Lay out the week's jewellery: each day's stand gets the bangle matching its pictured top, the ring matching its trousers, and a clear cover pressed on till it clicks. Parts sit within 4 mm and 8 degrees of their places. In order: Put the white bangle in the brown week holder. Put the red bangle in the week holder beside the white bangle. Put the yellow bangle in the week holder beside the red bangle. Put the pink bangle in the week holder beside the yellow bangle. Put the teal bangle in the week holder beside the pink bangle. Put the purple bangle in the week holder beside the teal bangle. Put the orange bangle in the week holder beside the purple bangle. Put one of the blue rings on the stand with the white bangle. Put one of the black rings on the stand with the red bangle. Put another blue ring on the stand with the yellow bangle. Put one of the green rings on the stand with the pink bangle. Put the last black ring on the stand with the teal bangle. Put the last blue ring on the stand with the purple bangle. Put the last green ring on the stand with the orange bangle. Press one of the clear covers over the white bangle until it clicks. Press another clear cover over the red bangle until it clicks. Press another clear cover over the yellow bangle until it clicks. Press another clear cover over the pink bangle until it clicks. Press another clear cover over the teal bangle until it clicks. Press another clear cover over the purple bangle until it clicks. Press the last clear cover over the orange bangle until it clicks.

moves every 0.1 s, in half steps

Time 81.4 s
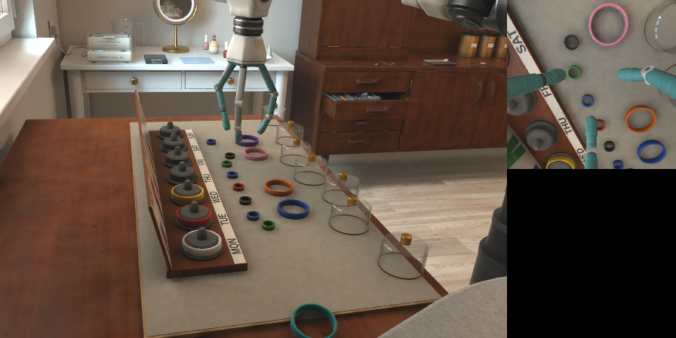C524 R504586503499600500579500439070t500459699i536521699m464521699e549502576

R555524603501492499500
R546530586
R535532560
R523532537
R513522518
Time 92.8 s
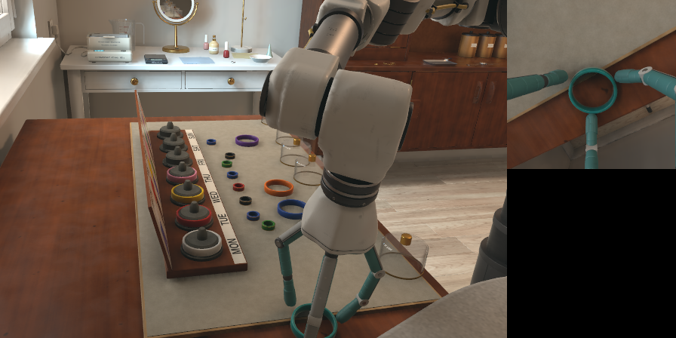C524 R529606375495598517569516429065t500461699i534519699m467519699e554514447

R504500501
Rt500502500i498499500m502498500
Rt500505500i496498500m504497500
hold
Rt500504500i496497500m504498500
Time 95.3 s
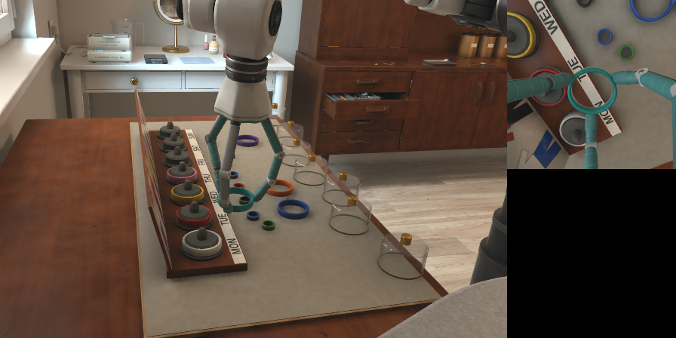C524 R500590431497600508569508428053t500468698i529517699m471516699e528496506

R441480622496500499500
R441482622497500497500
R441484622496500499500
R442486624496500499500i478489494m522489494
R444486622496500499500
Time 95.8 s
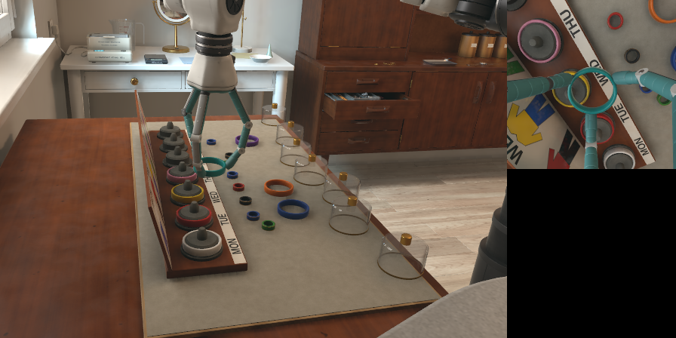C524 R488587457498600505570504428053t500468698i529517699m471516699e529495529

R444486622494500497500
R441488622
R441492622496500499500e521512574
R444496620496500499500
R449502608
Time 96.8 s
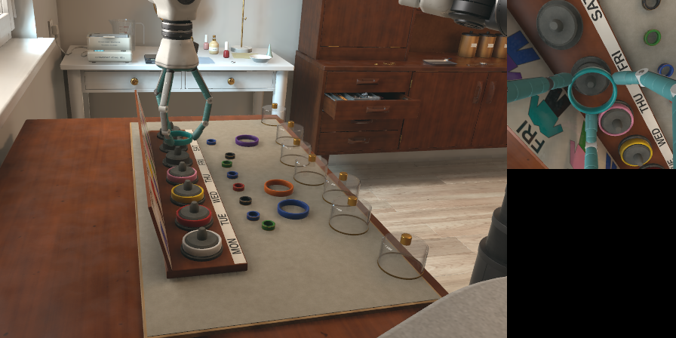C524 R469589494500600500570500428053t500468698i529517699m471516699e535500552

R501500501500500503500
hold
hold
hold
R503512500
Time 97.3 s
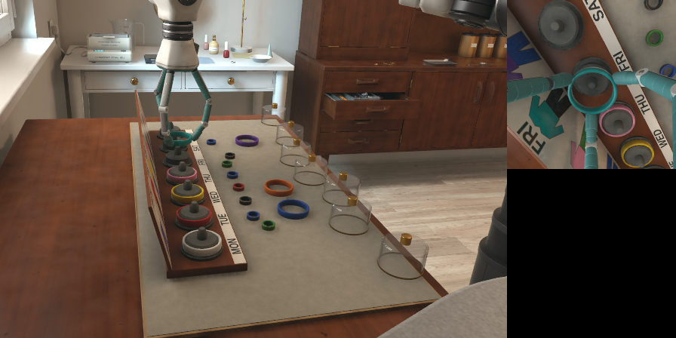C524 R469589494499600500570501428053t500468698i529517699m471516699e535500553

R501528499
R501540499
R500542497
R503536497
R504530498
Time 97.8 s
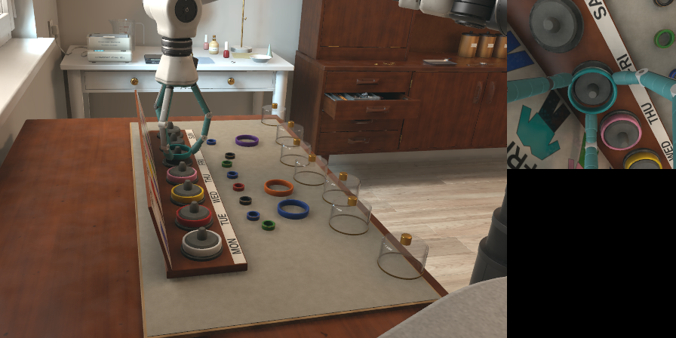C524 R468597494500600500570501428053t500468698i529517699m471516699e534503552

R504520498
R503514500t500510498i483492496m517492496
Rt500503500i494497499m506497499
Rt500499500i501500500m499500500
Rt500499500i501501500m499501500
Rt500498500i501501500m499501500
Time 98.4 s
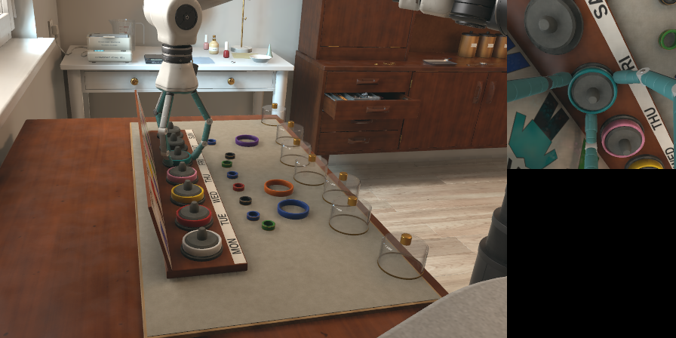C524 R468600494499600500570501428057t500466699i531518699m470517699e534505551

Rt500498500i501501500m498501500
Rt500494500i505503500m495503500
Rt500494500m495503500
hold
Rt500498501
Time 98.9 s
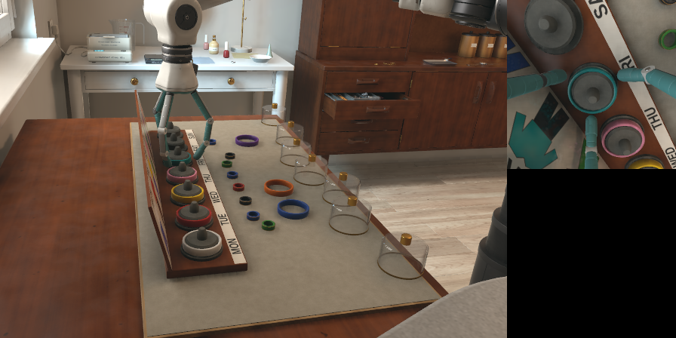C524 R468600494499600500570501428070t500459700i536521699m464520699e534505551

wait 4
R504496498
hold
hold
R506476500
R509454505
R524436525500496500500t500499500
R544432549500492500500
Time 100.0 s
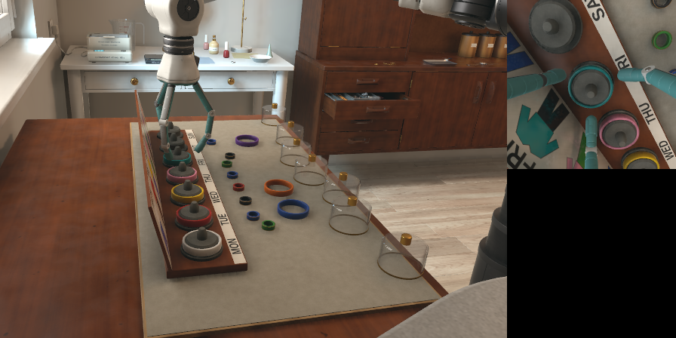C524 R470595495499600500570501429070t500459700i536521699m464520699e535503554

R562442574499486499500e547486587
R575458589499484499500
R583476596501482499500
R586488599501482499500
R586496599501482499500
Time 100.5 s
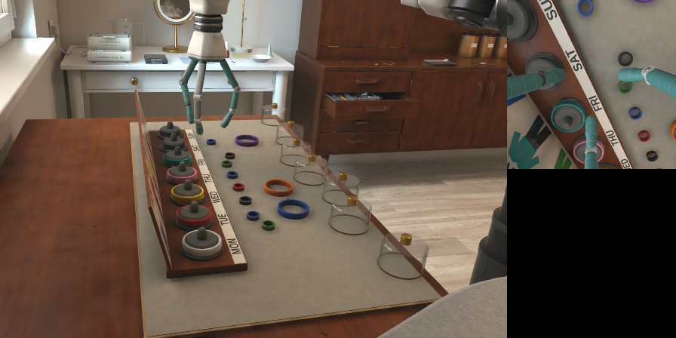C524 R484587512499600500577501437071t500458700i536521699m464520699e548503575

R586502599501482499500
R584510597501484499500
R581516595501484499500
R575522586501486499500
R564524573e578548551
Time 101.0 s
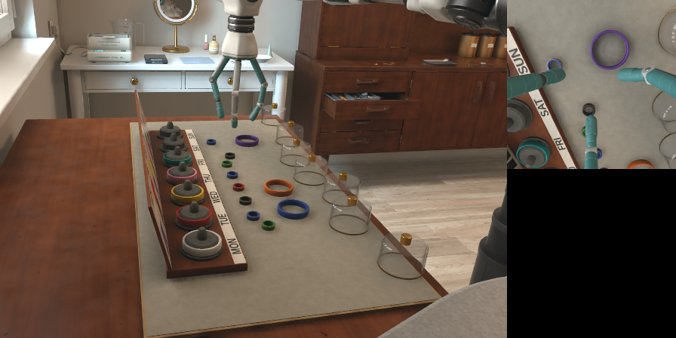C524 R500589532499600500584501446071t500458700i536521699m464520699e567513593

R547524555
R532522536500498500500
R519516518
hold
hold
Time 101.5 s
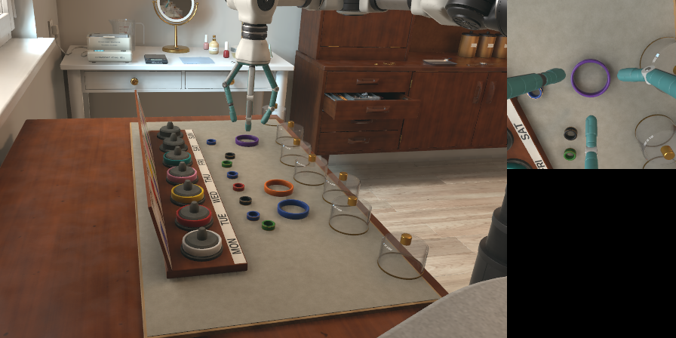C524 R507594540499600500586500448071t500458700i536521699m464520699e575518598

R503498500
hold
hold
R500518500
R499538499
R499552499
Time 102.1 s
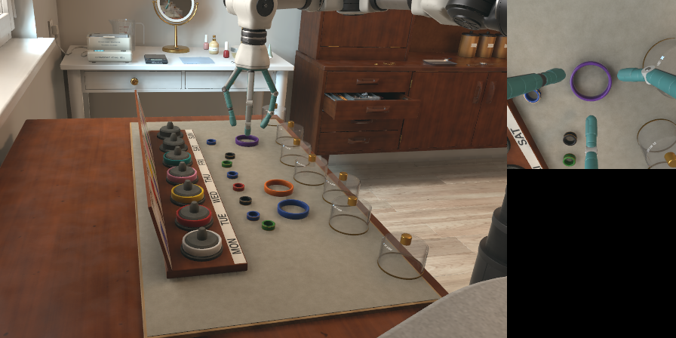C524 R506598540500600500586500448071t500458700i536521699m464520699e575518598

R499550499t500503500i498499500m502499500
R500538500500500500500t500505499i495497499m506497499
R501526501t500502500i499499500m501499500
R503514500i500500501
hold
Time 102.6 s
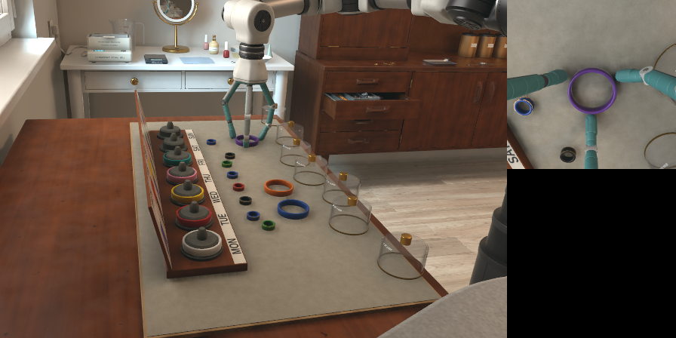C524 R506605541500600500586500448066t500461700i534520700m466519699e574518597

hold
Rt500503500i497498500m503499500
Rt500505500i495497500m504498500
Rt500505500m504498500
Rt500505500i495497500m504498500
Rt500503499i495497499m504498499
Rt500509498i487493497m512493497
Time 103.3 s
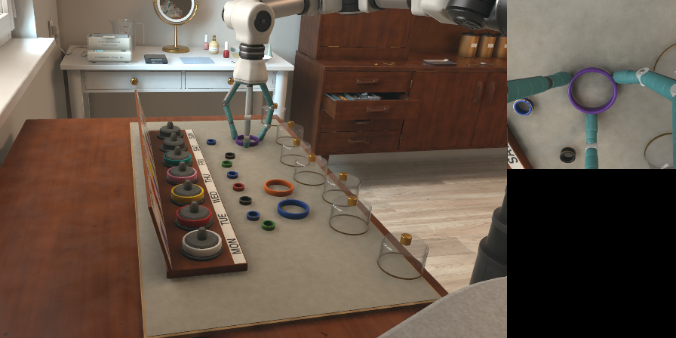C524 R506605540500600500586500448057t500466700i531518700m470518700e574518597

Rt500515496i480488494m519488495
Rt500517496i478487494m521488494
R501494499
R501478499
R497460494
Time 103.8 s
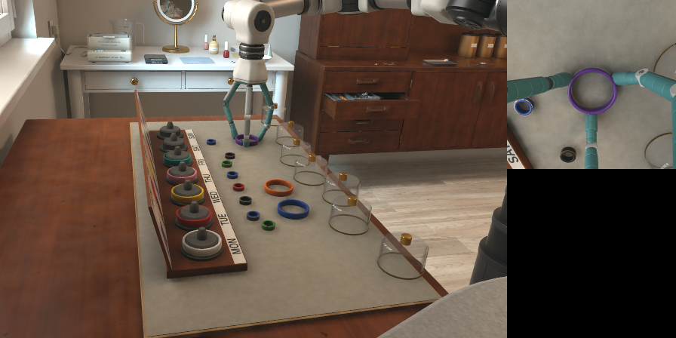C524 R506604540500600500586500448053t500468699i529517699m471517699e574517597

R475442483500506500500
R454432468500510500500
R425434452500516500500
R410442441500520500500
R400452434500522500500
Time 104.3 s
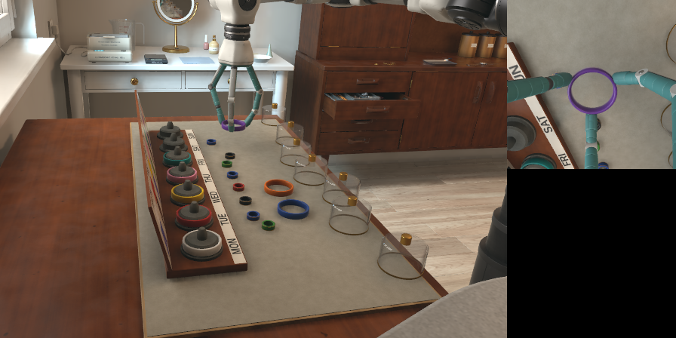C524 R497594535500600500582500443053t500468699i529517699m471517699e564512591

R396462433501522501500e408448414
R394470432501520501500e410450406
R396476433500520503500e414458398
R404484438500518503500
R417492448500514503500
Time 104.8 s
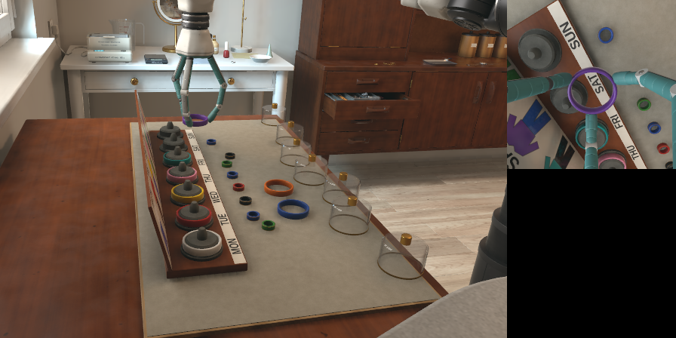C524 R473587520500600500572500431053t500468699i529517699m471517699e546502571

R441502461
R459510473
R478510485i480486494
hold
hold
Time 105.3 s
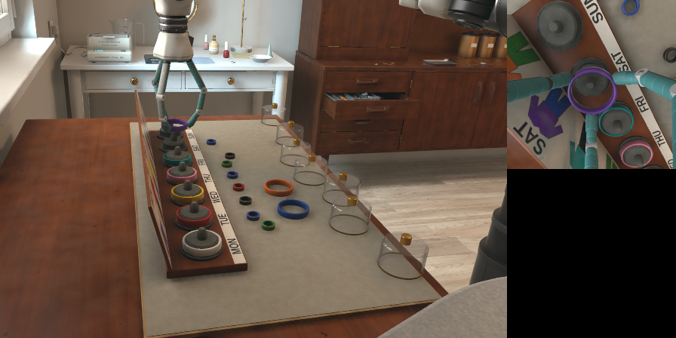C524 R464589515500600501570500428053t500468699i529517699m471517699e539502562

hold
hold
R501512499
R501528499
R500542497
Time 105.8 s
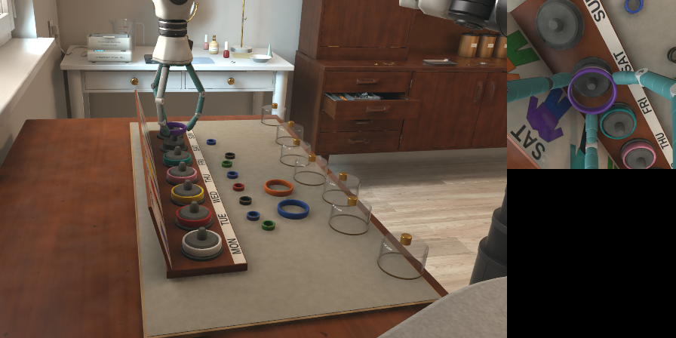C524 R463592515500600500570501428053t500468699i529517699m472517699e539502561

R501544499
R501536499
R503530500
R503520500
R503514500t500511498i484490496m515491496
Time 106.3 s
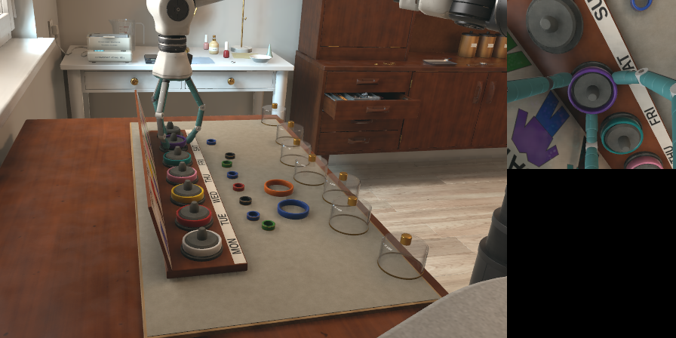C524 R463599515500600500570501428053t500468699i530517699m472517699e538505560

R501508499t500504499i494497499m505497499
Rt500499500i500501500m499500500
Rt500499500i501501500m499501500
Rt500498500i501501500m498501500
Rt500498500i501501500m498501500
Rt500495500i504502500m495502500
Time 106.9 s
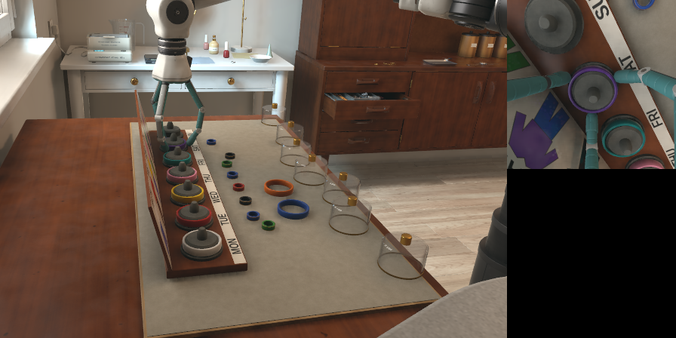C524 R463600514500600500570501428059t500465699i532519699m470518699e538506560

Rt500494500i504502500m495503500
hold
Rt500498501m498501501
Rt500499501
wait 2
R507474498
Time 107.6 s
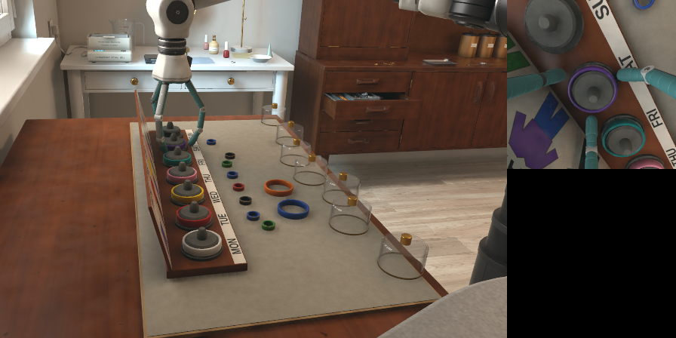C524 R463600514500600500570501428070t500458700i536521699m464521700e538506560

R513452495
R533434479500502500500
R561430461e513474521
R586438443500504500500e518472525
R601452433500504500500
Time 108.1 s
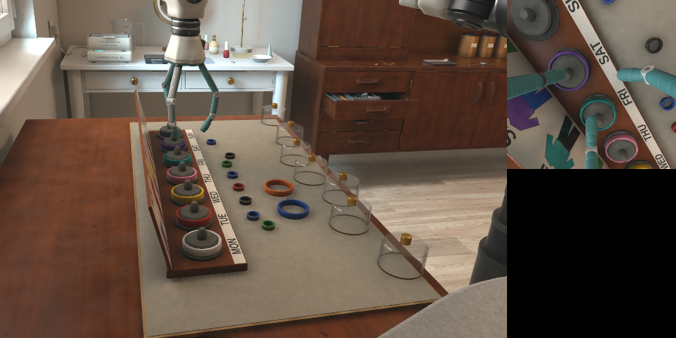C524 R471589509499600500569501427070t500458700i536521699m464521700e541501564

R609466427499506499500
R612478427
R612486424500504497500
R613494425501504499500
R615500424501506499500
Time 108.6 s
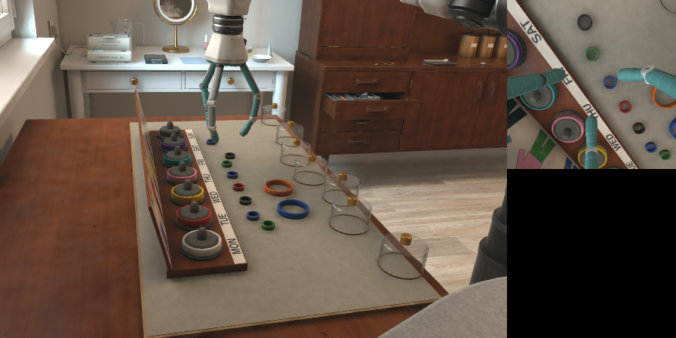C524 R495585492499600501566501425070t500458700i536521699m464521700e543499567

R615504424499506499500
R613512425499506499500e487490479
R609518427e483488474
R598524436e482490467
R583530443499502499500
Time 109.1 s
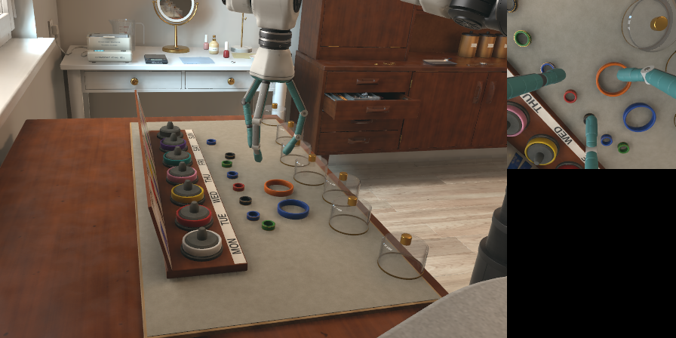C524 R515588479499600501564501423070t500458700i536521699m464521700e540497562

R561532461
R540532474
R522522488
hold
hold
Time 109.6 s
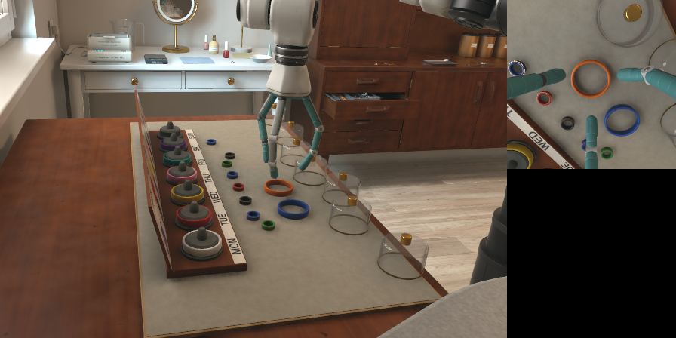C524 R523594473500600500563500422070t500458700i536521699m464521700e538498558

hold
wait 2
R500520500
R499540499
R499552499
R500548500t500502500i498499500m502499500
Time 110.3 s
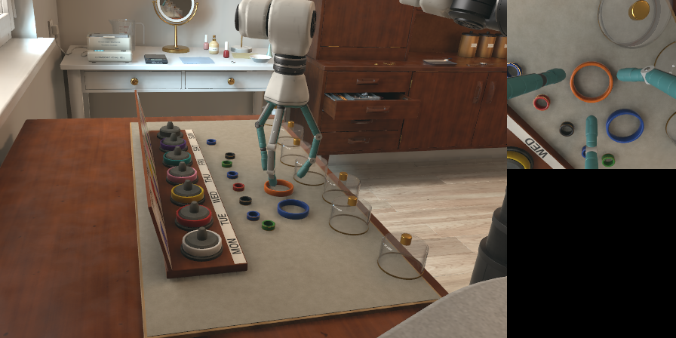C524 R523598473500600500563500422070t500458700i536521699m464521700e537499557

R501538501t500505499i494497499m506496499
R501526501t500502500i498499500m501499500
R503514500
hold
R503500500
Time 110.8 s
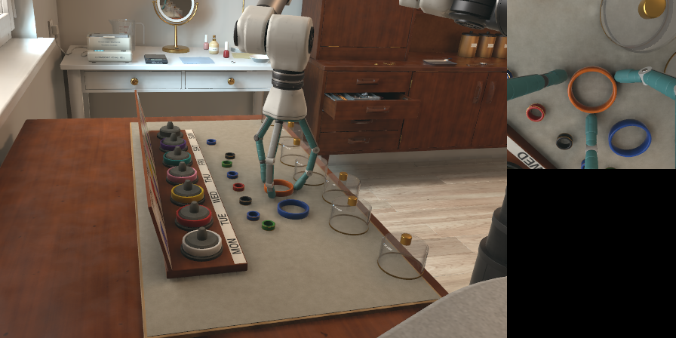C524 R523605473500600500563500422065t500461700i533519699m466520700e537502556

Rt500503500i498499500m503498500
Rt500505500i496498500m505497500
Rt500505500
Rt500505500i496497500m505498500
Rt500504499i496497499m505497499
Rt500509497i488493497m513493496
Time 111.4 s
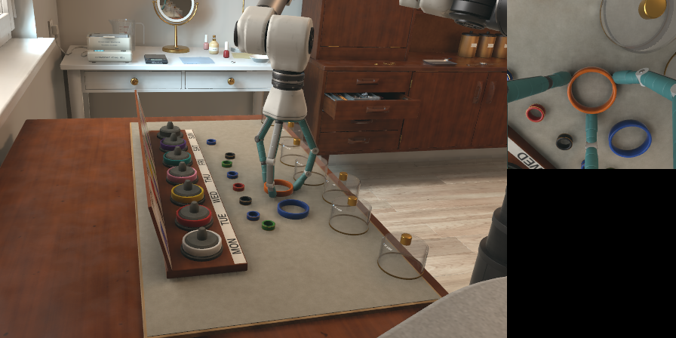C524 R523605473500600500563500422056t500466700i530518700m470517700e537502556

Rt500515496i480488495m520488494
Rt500517496i478488494m521487494
R503494500
R501478501
R496458504t500515497i479487494m521488494e507484510
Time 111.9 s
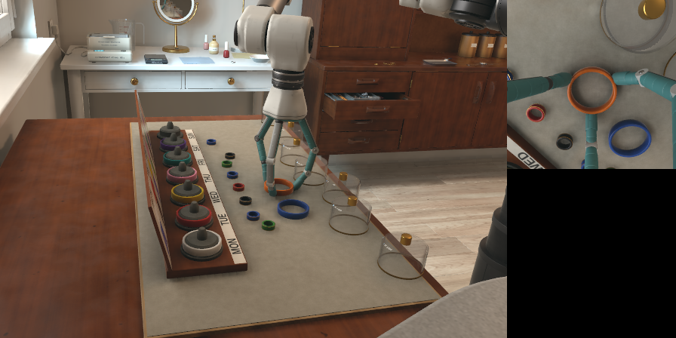C524 R523604474500600500563500422053t500467699i529517699m472516699e537501556

R477438522
R455430546
R433434569500498500500
R417444584500496500500
R408456590
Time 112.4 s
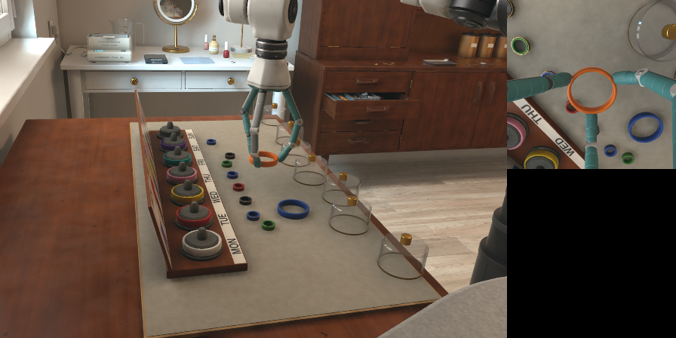C524 R513592483500600499564500423053t500467699i529517699m472516699e542500565

R404464594501496501500
R403472596501496501500
R404478597501494501500e515506525
R404482597e511502518
R403484598501496501500
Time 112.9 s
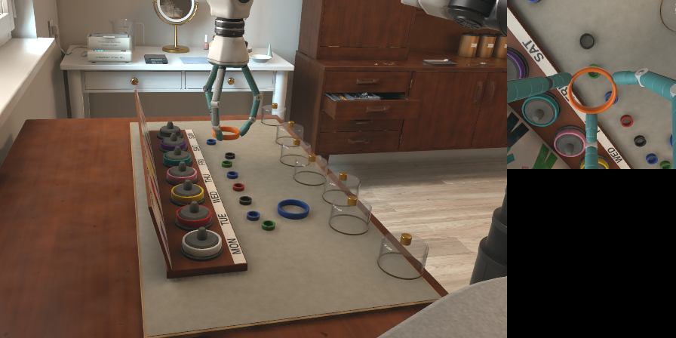C524 R494587501500600500566500425053t500467699i529517699m472516699e547501573

R402488597501496501500
R402490597501494501500
R403494596
R404498594501496501500
R413502588
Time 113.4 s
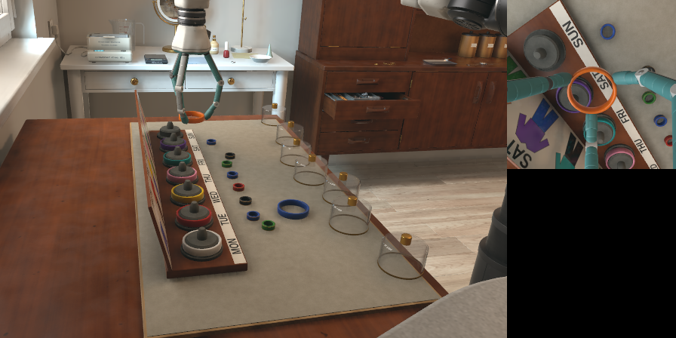C524 R473586521501600500569499427053t500467699i529517699m472516699e546502572

R424506576
R443510559e479504470
R460512540
R480510522
hold
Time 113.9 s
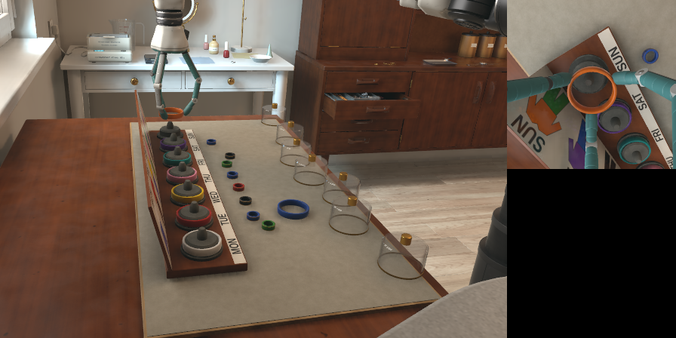C524 R459589535501600500569499428053t500467699i529517699m472516699e542503567

hold
hold
hold
R503512500
R501530501
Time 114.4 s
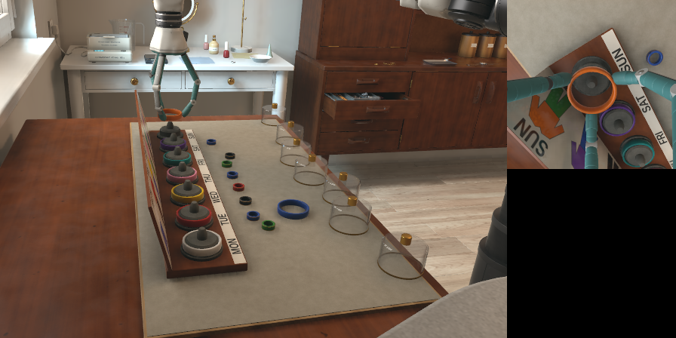C524 R458590535500600500569500428053t500467699i529517699m472516699e542503567

R501542501
R501544501
R503536500
R504528498
R504520498
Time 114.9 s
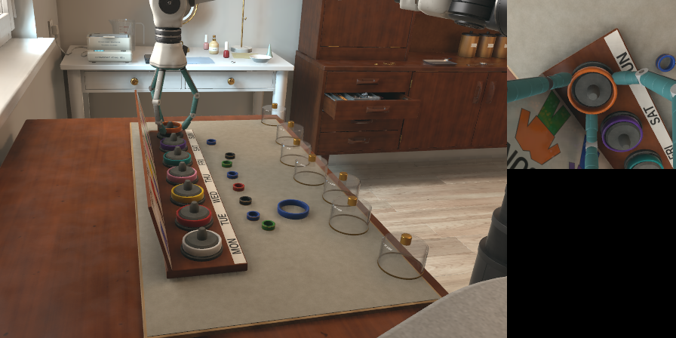C524 R458598536500600500569500428053t500468699i529517699m472517699e541506565

R504514501t500511498i484490496m516491496
R503508500t500504499i494497499m505497499
Rt500499500i501500500m499500500
R503498500t500498500i501500500m499500500
Rt500498500i501500500m499500500
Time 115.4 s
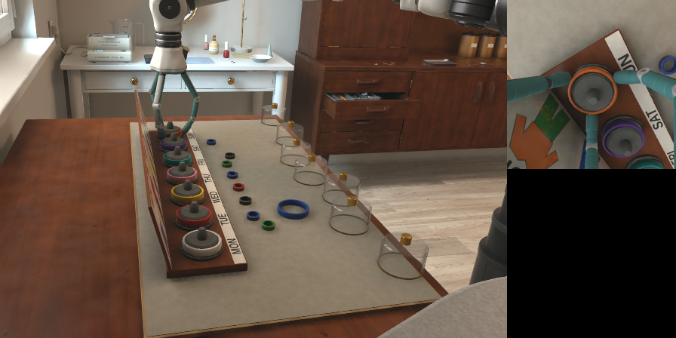C524 R458600536500600500569500428057t500466699i531518699m470518699e541507565

Rt500498500i501501500m498501500
Rt500495500i505502500m494503500
Rt500494500i505503500m494503500
Rt500495501i504502500
hold
hold
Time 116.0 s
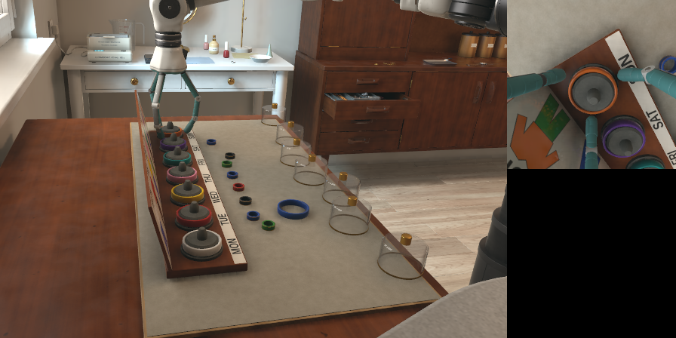C524 R458600536500600500569500428071t500458700i536521699m464521699e541507565

hold
R506474497
R511450491
R529430469
R552426444
R571438421500498500500e518474522
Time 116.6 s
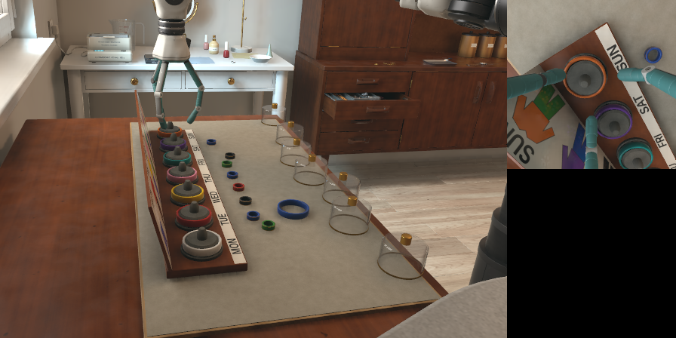C524 R461592532500600500569500428071t500458700i536521699m464521699e543504568

R581454406t500503500i498499500m502499500
R588470399t500509500i493496500m507496500
R591482396t500512500i490494500m510494500
R592494395t500512500i490494500m510494500
R594502393t500506500i496497500m504497500
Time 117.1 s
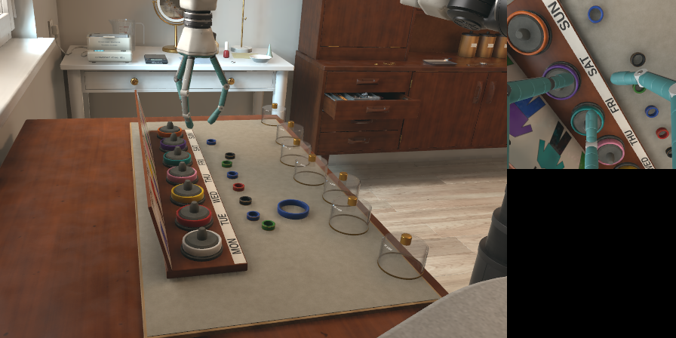C524 R478586512499600500570501428048t500471700i527516699m473515699e545501571

R592510395t500504500i496497500m504498500e487492482
R590518398t500503499i497498499m503498499
R580526408t500508498i490494498m510494498
R569532422t500501500i499500500m501499500
R552536444t500497501i501501501
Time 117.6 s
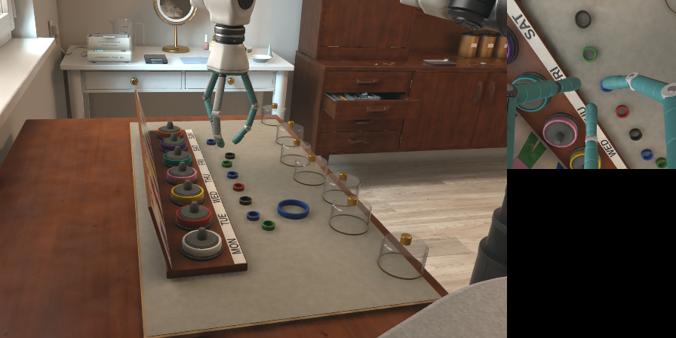C524 R495590492499600501570501428030t500479698i519511698m482510698e542500565

R533534465t500496501
R518524481
hold
hold
hold
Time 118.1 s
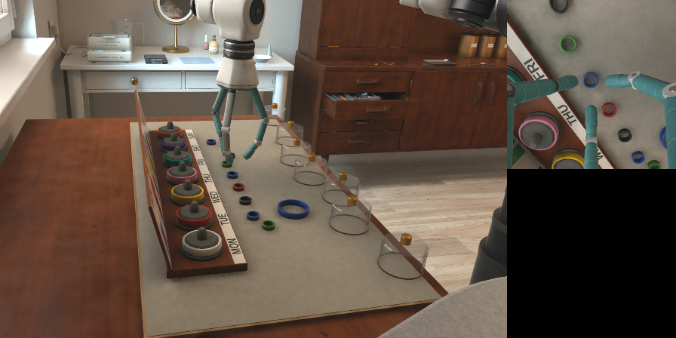C524 R499595487500600500570500428038t500475699i522513699m478512699e540501563

hold
R500516500
R499536501
R499546501
R501546501t500503500i498499500m502499500
R501534501i497498499
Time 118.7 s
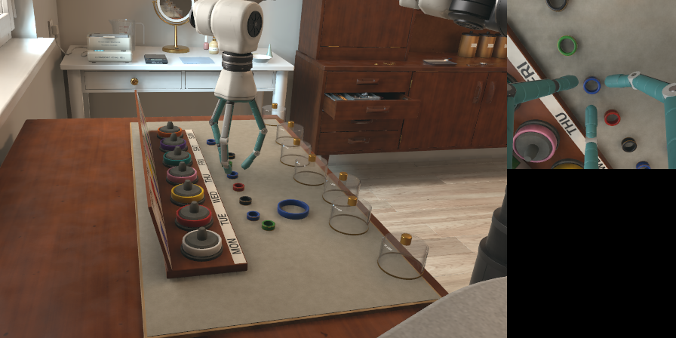C524 R499602487500600500570500428037t500476699i522512699m478512699e540503562

R503524500t500507498i491495498m508495498
R501512499t500501500i500500501m500501500
Rt500505499i495497499m505497499
Rt500498501i503502501m498501501
Rt500500501i499499501m500500501
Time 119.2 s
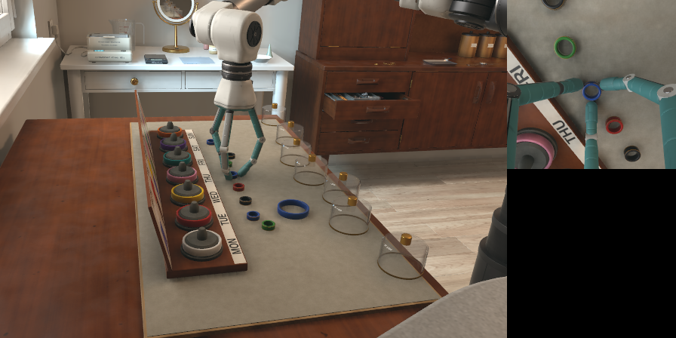C524 R499605487500600500570500428026t500480699i517510699m483510699e539504561

Rt500503501i498499501m502499501
hold
R503498500t500505500i495497500m504498500
Rt500501499i498499499m501499499e498494496
Rt500506498i491495497m508495497
